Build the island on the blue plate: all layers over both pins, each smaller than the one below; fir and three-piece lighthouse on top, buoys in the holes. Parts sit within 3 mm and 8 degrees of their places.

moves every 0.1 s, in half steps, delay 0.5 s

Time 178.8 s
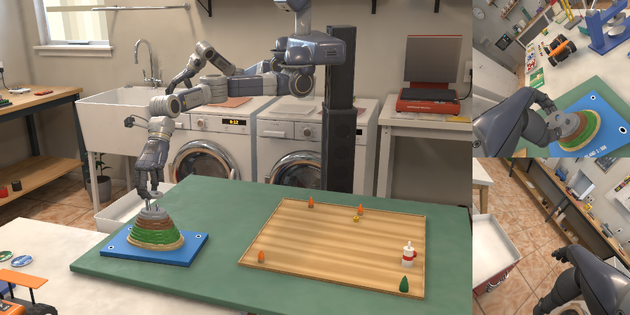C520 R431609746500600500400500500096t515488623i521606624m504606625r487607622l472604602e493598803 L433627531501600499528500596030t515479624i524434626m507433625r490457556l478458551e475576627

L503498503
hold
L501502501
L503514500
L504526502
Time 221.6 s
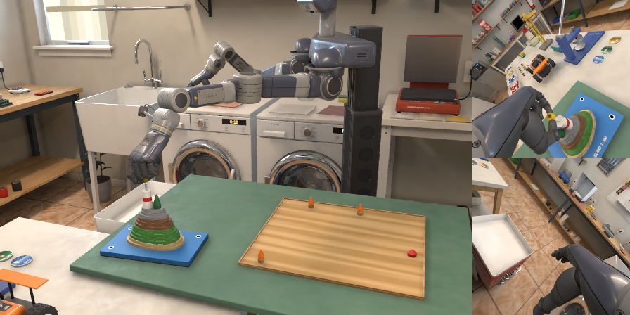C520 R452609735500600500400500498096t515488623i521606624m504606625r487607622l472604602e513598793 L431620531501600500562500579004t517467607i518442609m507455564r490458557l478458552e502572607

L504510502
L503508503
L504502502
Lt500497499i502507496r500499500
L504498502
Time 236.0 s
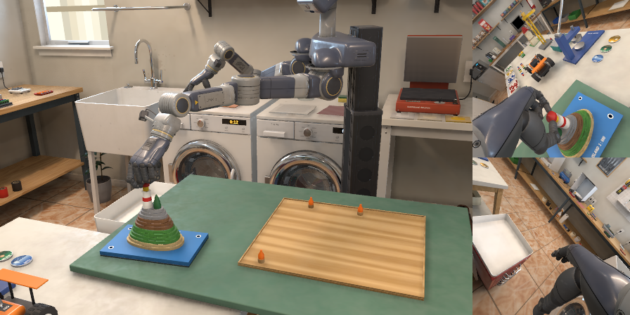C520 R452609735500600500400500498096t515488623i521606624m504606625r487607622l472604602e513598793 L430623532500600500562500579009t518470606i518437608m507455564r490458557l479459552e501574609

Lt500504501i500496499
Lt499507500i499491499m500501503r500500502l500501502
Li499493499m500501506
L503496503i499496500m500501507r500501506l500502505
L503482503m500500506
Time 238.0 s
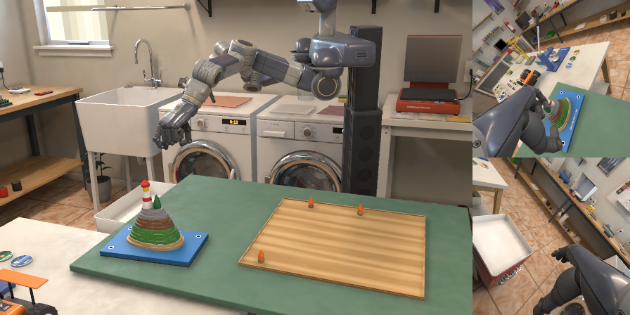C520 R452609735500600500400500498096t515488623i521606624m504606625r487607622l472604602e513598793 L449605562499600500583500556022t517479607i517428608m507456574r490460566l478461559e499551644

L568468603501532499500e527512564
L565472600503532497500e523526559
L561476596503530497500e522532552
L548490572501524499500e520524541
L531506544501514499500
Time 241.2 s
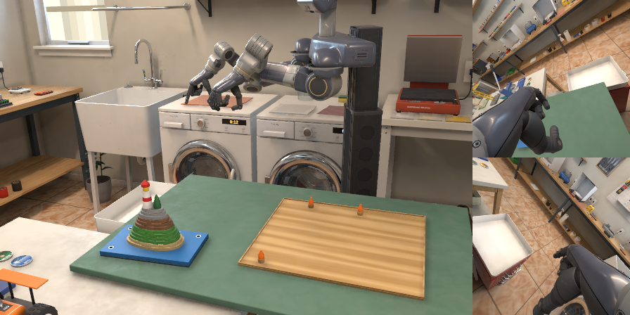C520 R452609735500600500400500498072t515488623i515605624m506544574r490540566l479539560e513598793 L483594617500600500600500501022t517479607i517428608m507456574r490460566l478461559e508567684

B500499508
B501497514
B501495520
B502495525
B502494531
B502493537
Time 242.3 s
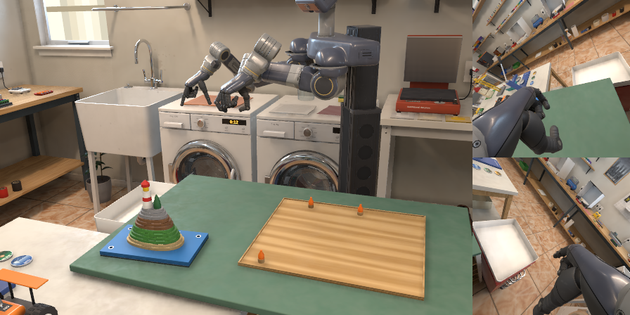C520 R448609724500600500401500488072t515488623i515605624m506544574r490540566l479539560e504598789 L491594610500600500599500511022t517479607i517428608m507456574r490460566l478461559e508567680

B505487565
B505487568
B505486572
B505485575
B505485578
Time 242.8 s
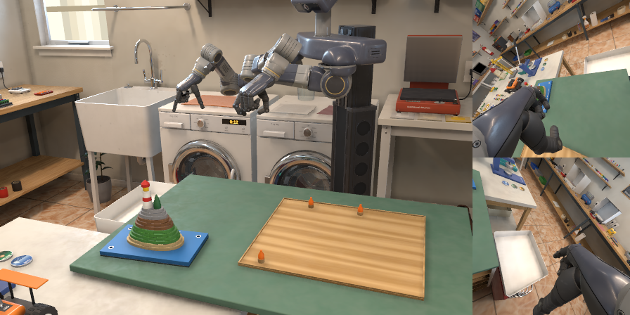C520 R442609701500600500405500469072t515488623i515605624m506544574r490540566l479539560e485598776 L507594598500600500595500531022t517479607i517428608m507456574r490460566l478461559e510567670

B506485580
B506484581
B506483582
B506483583
B506484584
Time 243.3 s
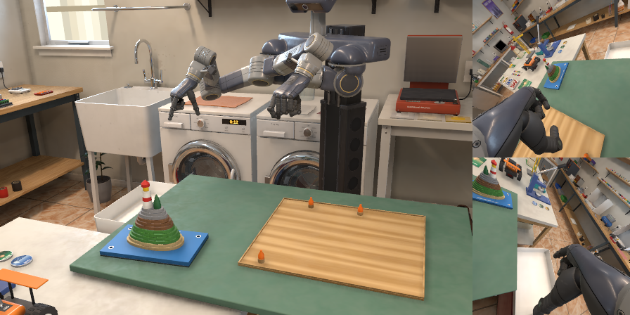C520 R442609669500600500417500444072t515488623i515605624m506544574r490540566l479539560e463598753 L533594587500600501583500555022t517479607i517428608m507456574r490460566l478461559e516567658

B506484584
B507484584
B506484583
B506484582
B506484580
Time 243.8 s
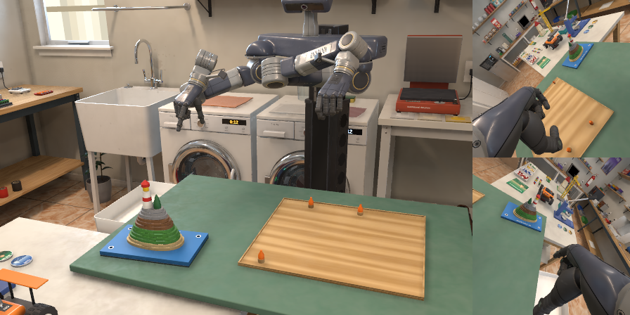C520 R453609633500600500439500421072t515488623i515605624m506544574r490540566l479539560e447598720 L565594584500600500562500579022t517479607i517428608m507456574r490460566l478461559e527567646

B506484578
B505485575
B505486572
B505487569
B505487566
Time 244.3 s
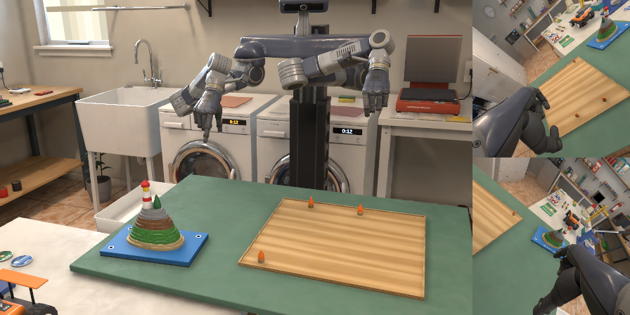C520 R475609602500600500467500406072t515488623i515605624m506544574r490540566l479539560e442598683 L597594590500600500534500594022t517479607i517428608m507456574r490460566l478461559e541567637

B504488562
B504489558
B504489553
B503490548
B502492543
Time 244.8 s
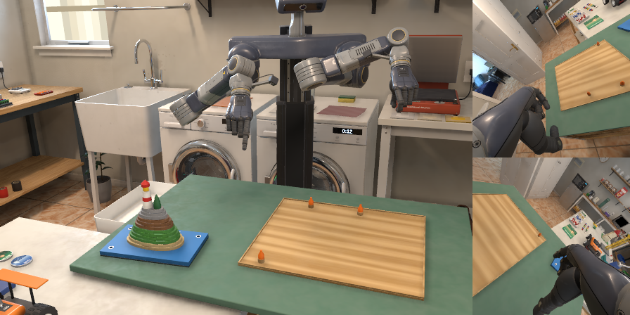C520 R504609580500600500497500400072t515488623i515605624m506544574r490540566l479539560e449598644 L623594606500600500504500600022t517479607i517428608m507456574r490460566l478461559e558567634

B502493538
B502493532
B502494526
B502496521
B501497515
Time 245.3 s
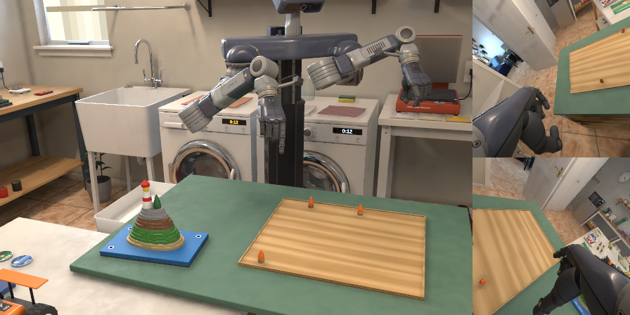C520 R525609571500600500517500401072t515488623i515605624m506544574r490540566l479539560e459598623 L638594620500600500484500599022t517479607i517428608m507456574r490460566l478461559e568567634

B500498509
hold
hold
hold
hold
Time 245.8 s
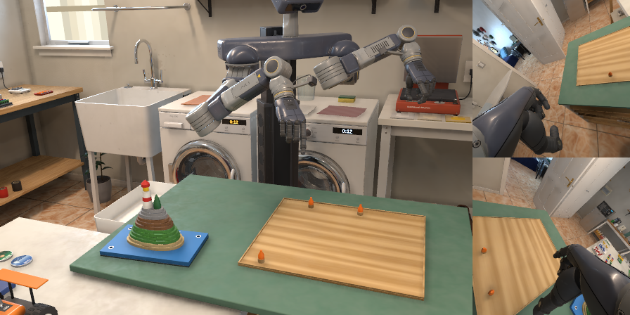C520 R536609569500600500525500403072t515488623i515605624m506544574r490540566l479539560e465598614 L643594627500600500475500597022t517479607i517428608m507456574r490460566l478461559e572567635

hold
hold
hold
hold
hold
hold
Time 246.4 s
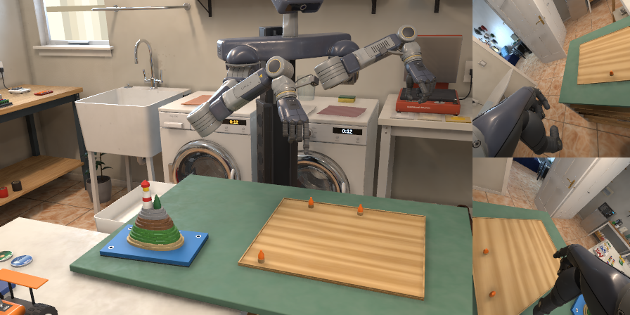C520 R537609569500600500526500404072t515488623i515605624m506544574r490540566l479539560e466598613 L644594628500600500474500597022t517479607i517428608m507456574r490460566l478461559e573567636

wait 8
R493478493500506497500t500503501i500492502
R484460479502512493500t500511502i500483502
R471480459504522486500t500511501i500484501
R460512440503532479500t500513500i500489500
R449546428500540476500t500510500i500490500
R445568423499542474500t500511500i500488500e484554530
R445578420497542473500t500513500i500489500e487556533
R445578420495544473500i500488500
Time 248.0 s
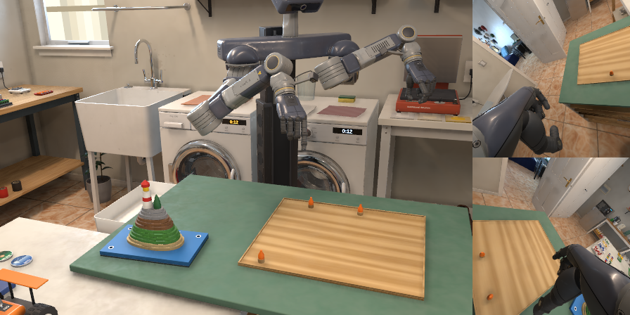C520 R535604565504600501520500402059t515494625i515593626m506544574r490540566l479539560e466597613 L644594628500600500474500597022t517479607i517428608m507456574r490460566l478461559e573567636

R445578423493544474500t500510500i500495500
R448578423489544475500t500509500i500494500
R447578422486544475500t500499500
R448578423484544476500t500507499i501488498m500500499r500500499l500500498e520534517
R451578426484544479500t500503500i500499500m500500501r500500499l500500499e524526508
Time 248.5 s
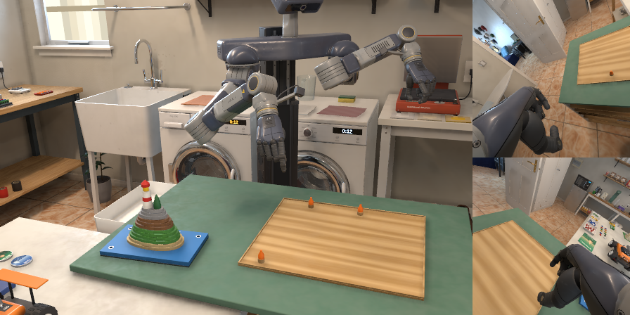C520 R521619543528596496482501402032t515512625i515576626m506544574r490540566l479539560e463611621 L644594628500600500474500597022t517479607i517428608m507456574r490460566l478461559e573567636

R456574432484540482500t500507499i500495499m500500499e530522500
R471562456488528487500t500502500i499505500m500500501r500500501e527518500
R487546479492514494500e518512503
R496524493
R501506499497502500500
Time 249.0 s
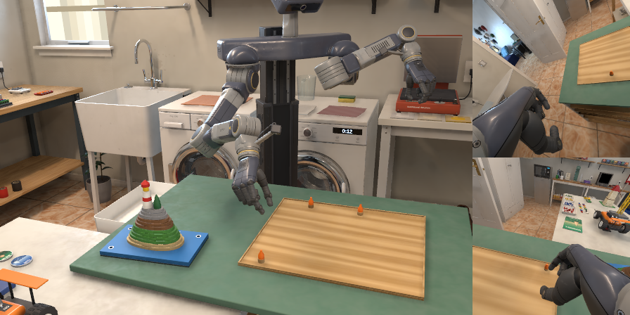C520 R508639523542587475448501415021t515519624i516567625m506543574r490540566l479539560e466621625 L644593628500600500474500597022t517479607i517428608m507456574r490460566l478461559e573567636

hold
hold
hold
R501496504
R501494504
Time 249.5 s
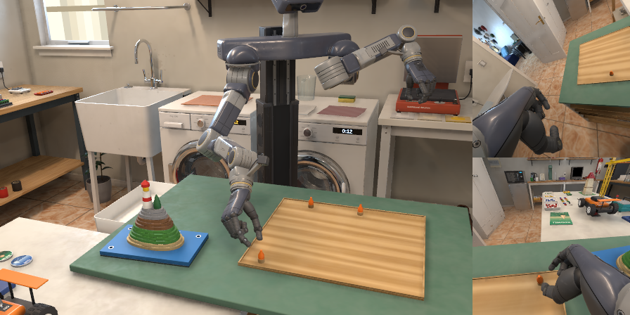C520 R501654511544580459431500428016t515525624i515569625m506543575r490540566l478539559e471625626 L644594628500600500474500597022t517479607i517428608m507456574r490460566l478461559e573567636

hold
R503496503
hold
hold
R506512495
R512526487
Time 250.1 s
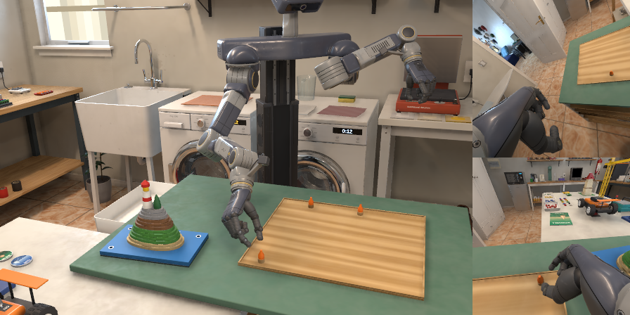C520 R501654511544580458430500428016t515525624i515569625m506543575r490540566l478539559e471625626 L644594628500600500474500597022t517479607i517428608m507456574r490460566l478461559e573567636

R515530484
R516528485
R513520491
R509512495
hold
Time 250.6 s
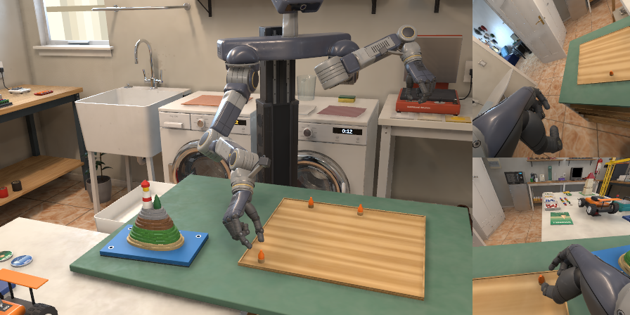C520 R502656510544580458431500428016t515525624i515569625m506543575r490540566l478539559e472625626 L644594628500600500474500597022t517479607i517428608m507456574r490460566l478461559e573567636

R501500501
hold
hold
Rt500504500i500498500
Rt500505500i500497500
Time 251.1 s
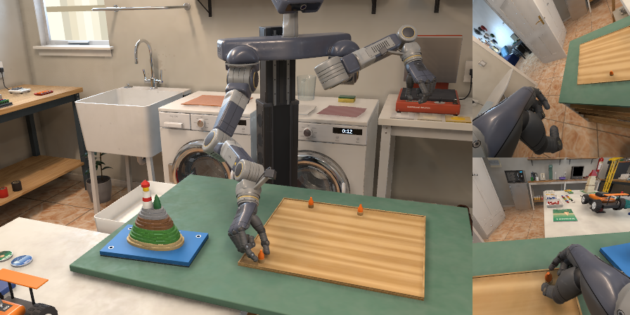C520 R505662507544580458431500428016t515525624i515569625m506543575r490540566l478539559e476624623 L644594628500600500474500597022t517479607i517428608m507456574r490460566l478461559e573567636

hold
Rt500504500i500497500
Rt500503500i500497500
Rt500503500
Rt500503500i500497500
Rt500503500i500497500
Rt499504500i500497500
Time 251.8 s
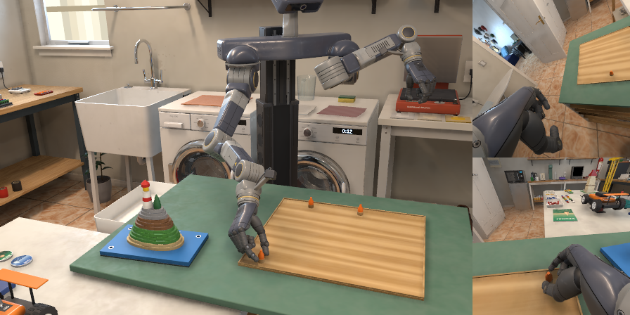C520 R505662507544580458430500428011t515529624i515566625m506543575r490540566l478539559e477624623 L644594628500600500474500597022t517479607i517428608m507456574r490460566l478461559e573567636

Rt499499500i500497500
R500498503i500496500
Rt500504499i500498500m500500499r500500499
Rt501510497i501495498m500500497r500500497l501501498
Rt501511497
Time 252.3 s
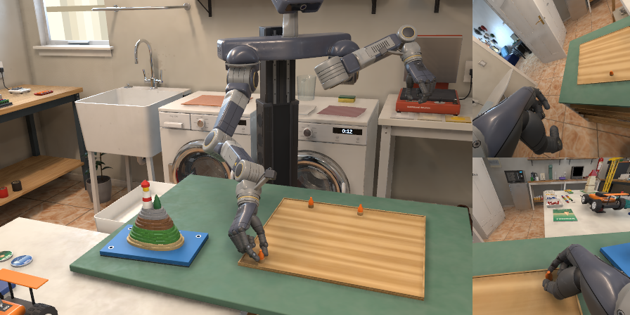C520 R505662507544580458430500428005t516533624i516563625m506543575r490540566l478539559e477624623 L644594628500600500474500597022t517479607i517428608m507456574r490460566l478461559e573567636

R500496503i501494498m500500497r500500497l501501497
R500480503m500500497r500500497
R497462503500502500500t501508498i501493498m500500497r500500497l500500498
R481442506500504500500m500500497r500500497l500500498
R460430512500508500500m500500497r500500497l500500498e470486500
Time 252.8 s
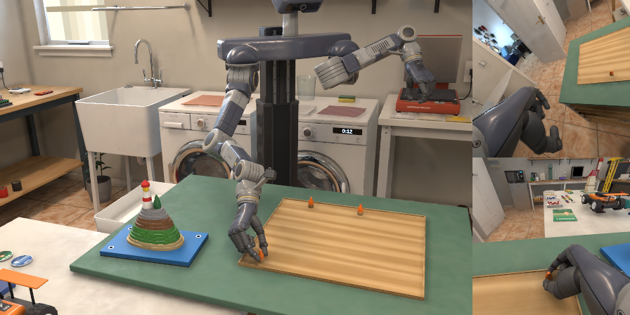C520 R505662507544580458430500428003t515534624i516561625m506544573r490540565l479539558e477624623 L644594628500600500474500597022t517479607i517428608m507456574r490460566l478461559e573567636

R434422516500512500500e461484505
R417420521500516500500m500500497r500501498l500501498e460484509
R409420522500518500500e461482508
R408420520500518500500e464478505
R409420522500518500500m500501498r500501499l500501499e466474504
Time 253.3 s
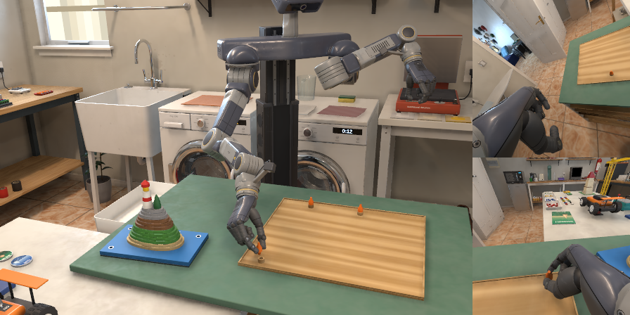C520 R503655507543580457429500429003t515535624i516561625m506544569r490540561l479540555e475623623 L644594628500600500474500597022t517479607i517428608m507456574r490460566l478461559e573567636

R408420523500518500500e466470501
R405426523500518500500e467470502
R401434524500520500500r499501499e469470504
R394452525500522500500e470476508
R387470526500522500500e471482512
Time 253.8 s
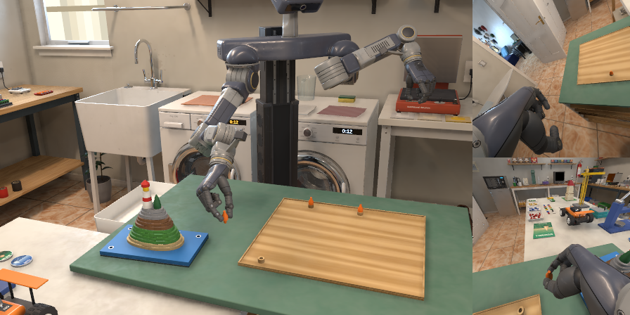C520 R481634512536580451419500441003t515535624i516561625m506544565r490541558l478541552e464619625 L644593628500600500474500597022t517479607i517428608m507456574r490460566l478461559e573567636

R384488526501522501500e474488515
R382498527499524501500e475492520
R385510527499524501500
R387520526500522500500
R394540525500522500500
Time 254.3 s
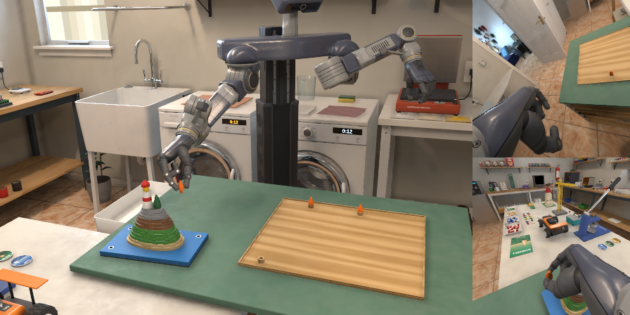C520 R449615518525579445409501459003t515535624i516561625m506545564r490542557l478542552e452611628 L644594628500600500474500597022t517479607i517428608m507456574r490460566l478461559e573567636

R405560523499520501500
R437588516499514501500e500522516
R467608511
R488616505
R500610503500502500500
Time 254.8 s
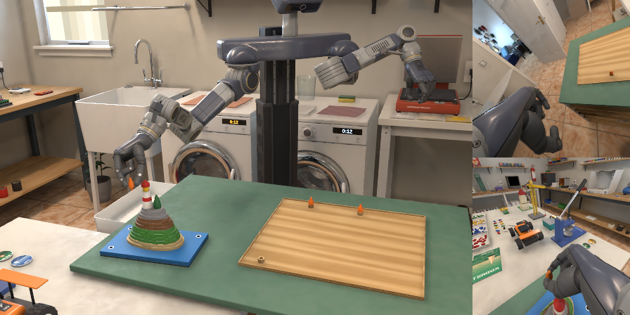C520 R420617524514580441403501477003t515535624i516561625m506545564r489542557l478542552e448609632 L644593628500600500474500597022t517479607i517428608m507456574r490460566l478461559e573567636

R503584503
R503556503
R503528503
hold
hold
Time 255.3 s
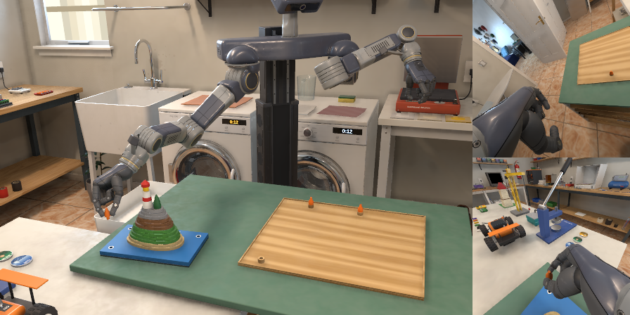C520 R404645527508579440401500487003t515535624i516561625m506545564r489542557l478542552e450618636 L644594628500600500474500597022t517479607i517428608m507456574r490460566l478461559e573567635

hold
R501500499505500506500
R500504494508500509500
R499508496504500507500
R500512500
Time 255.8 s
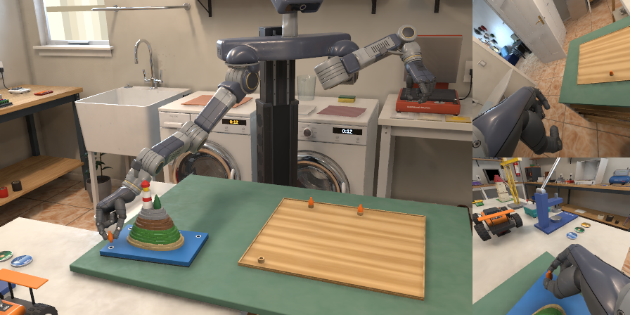C520 R404656527508579440401500488003t515535624i516561625m506545564r489542557l478542552e452620636 L644594628500600500474500597022t517479607i517428608m507456574r490460566l478461559e573567635

R501516504
R501514504
R503506503
hold
hold
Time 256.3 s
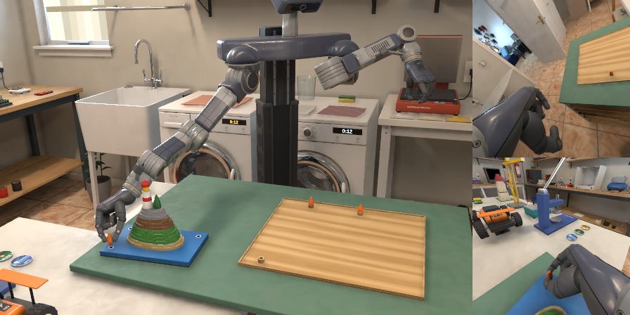C520 R403659526504582443401496488003t515535624i516561625m506545564r489542557l478542552e453619634 L644594628500600500474500597022t517479607i517428608m507456574r490460566l478461559e573567635

hold
R501500501
R501502501
hold
hold
Rt501505499i501494498
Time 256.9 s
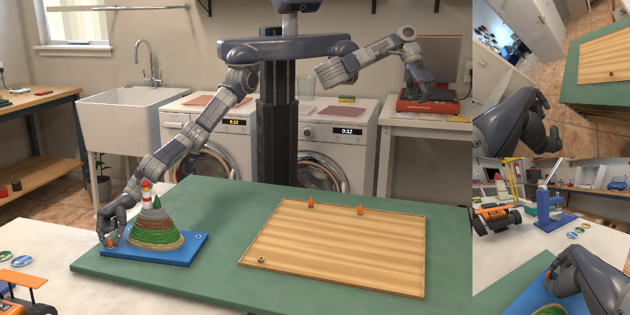C520 R403661526504582443401496488003t515535624i516561625m506545564r489542557l478542552e454619634 L644594628500600500474500597022t517479607i517428608m507456574r490460566l478461559e573567635

Rt500502500i500498500
Rt500499500i500501500
Rt500498500i500503500
R500498503500498500500t500497500i500503500
Rt500496500i500504500
Rt500491500i500505500m500500502r500498503l500498503
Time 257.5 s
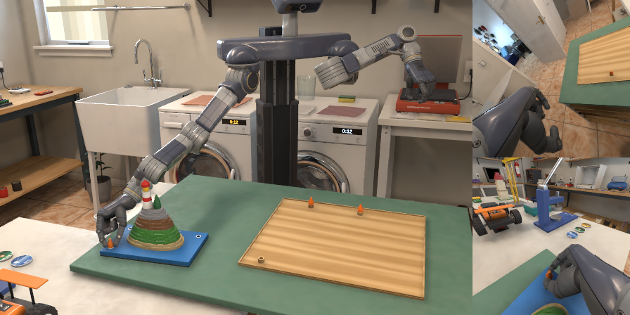C520 R403662526504582443401496488003t516535624i516561625m506545564r489542557l478542552e454619634 L644594628500600500474500597022t517479607i517428608m507456574r490460566l478461559e573567635

R503494503t499490500i499504500m500499507r500498506l500499503
R503480503t499491500m500498508l501498505e492492499
R503464503500502500500t499497500m500499507r501499504l501500503
R501452504t500501500m500499503l500500503
R501442504m500500502r500500502l500500502
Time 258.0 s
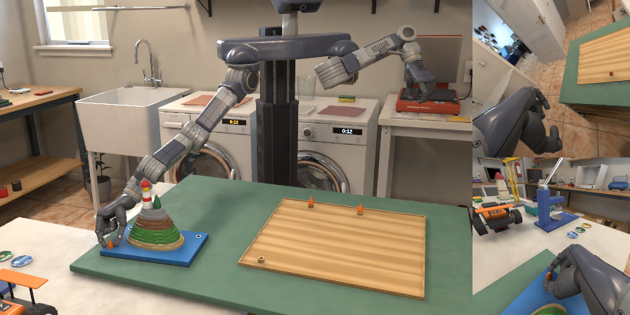C520 R403662526504582443401496487009t516531624i516566625m506545564r489542557l478542552e454619634 L644594628500600500474500597022t517479607i517428608m507456574r490460566l478461559e573567635

R501416501t500502500m500501502r500500502
R501390501r500501502l501499502
R501378501e478456487
R505376503e478450485
R522380507504494502500e482452486
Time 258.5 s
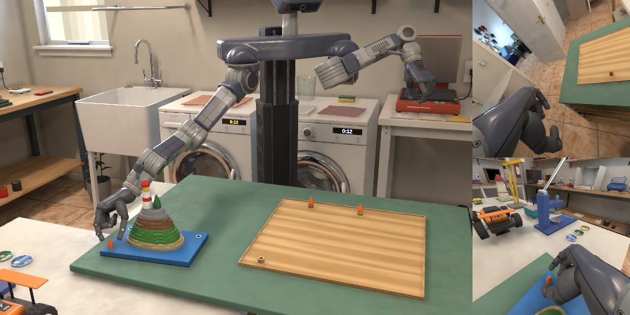C520 R403654526504582443401496488018t515523624i515569625m507543572r490539564l478540557e451617635 L644594628500600500474500597022t517479607i517428608m507456574r490460566l478461559e573567635

R542392511508490501500
R573418519514482501500
R601446523518474503500
R615470527520472504500e503498495
R620486527521470506500e506500495
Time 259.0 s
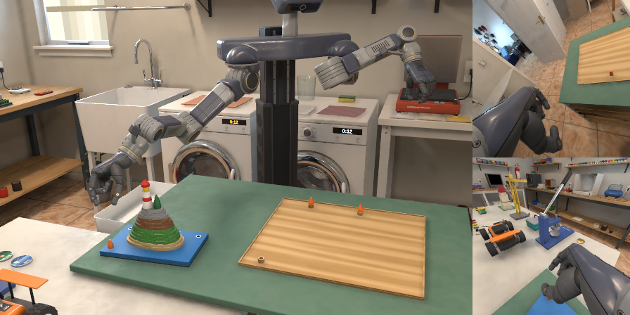C520 R404624527504582443401496488017t515524624i515569625m507544574r490540566l479539560e446607632 L644594628500600500474500597022t517479607i517428608m507456574r490460566l478461559e573567635

R622492529522468507500e511500488
R622494529521470508500e514496482
R616496528518472508500
R603500523517474507500
R571518517512482505500
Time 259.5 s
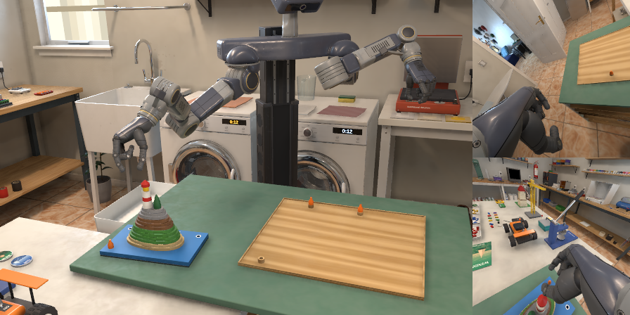C520 R425608531511589455405496470017t515524624i515569625m507544574r490540566l479539560e446604631 L644594628500600500474500597022t517479607i517428608m507456574r490460566l478461559e573567635

R539530511507490502500
R515522505
R505506503
hold
R503498503
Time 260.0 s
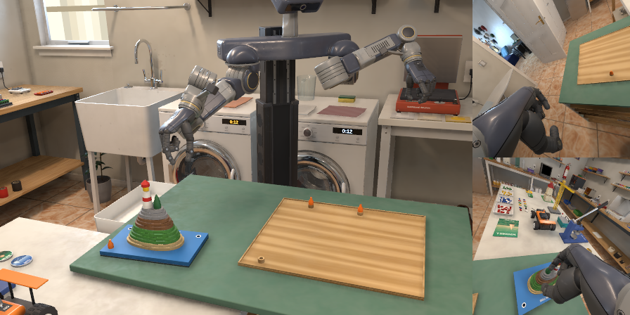C520 R456607539513596475416497445017t515524624i515569625m507544574r490540566l479539560e449604627 L644594628500600500474500597022t517479607i517428608m507456574r490460566l478461559e573567636

hold
R501498501t500496501i500505501
Rt500485502i499517502
Rt500473501i500529500
Rt500469498i500529497
Rt500477496i501519496
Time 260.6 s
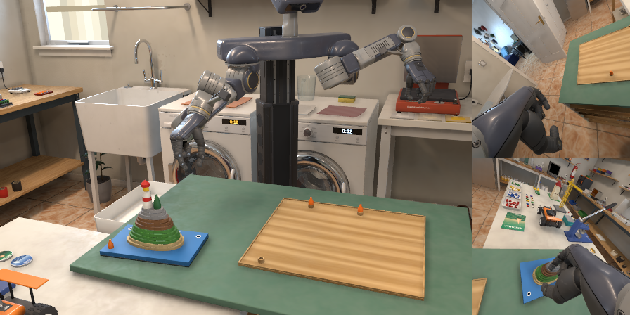C520 R461611540513597479419498442017t515524624i515569625m507544574r490540566l479539560e450606627 L644594628500600500474500597022t517479607i517428608m507456574r490460566l478461559e573567636

hold
hold
Ri500501500
hold
hold
